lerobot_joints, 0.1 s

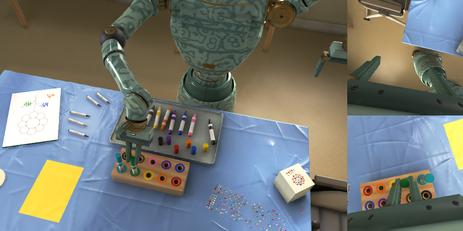R joints 101 22 -91 63 89 -78 69, 745 -167 141, 50 -1 -86, -2 -100 0, 18. L joints 26 135 -13 116 159 -91 37, 364 440 302, -1 0 -100, 0 -100 0, 110. Torso joints 227. Base. Camera 1195 73 1046, -58 -13 -80, -23 97 1
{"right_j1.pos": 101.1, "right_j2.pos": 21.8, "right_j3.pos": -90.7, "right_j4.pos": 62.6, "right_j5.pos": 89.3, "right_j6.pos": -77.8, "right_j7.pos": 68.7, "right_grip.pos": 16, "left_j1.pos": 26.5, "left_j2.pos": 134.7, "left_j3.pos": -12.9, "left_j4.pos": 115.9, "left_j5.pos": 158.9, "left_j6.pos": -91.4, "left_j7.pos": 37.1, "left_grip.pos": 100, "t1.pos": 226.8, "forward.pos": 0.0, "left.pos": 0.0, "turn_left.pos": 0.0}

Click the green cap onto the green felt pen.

{"right_j1.pos": 101.4, "right_j2.pos": 21.7, "right_j3.pos": -90.8, "right_j4.pos": 62.3, "right_j5.pos": 89.5, "right_j6.pos": -78.1, "right_j7.pos": 68.6, "right_grip.pos": 0, "left_j1.pos": 26.3, "left_j2.pos": 134.7, "left_j3.pos": -12.8, "left_j4.pos": 115.8, "left_j5.pos": 159.0, "left_j6.pos": -91.4, "left_j7.pos": 37.1, "left_grip.pos": 100, "t1.pos": 227.4, "forward.pos": 0.0, "left.pos": 0.2, "turn_left.pos": 0.0}
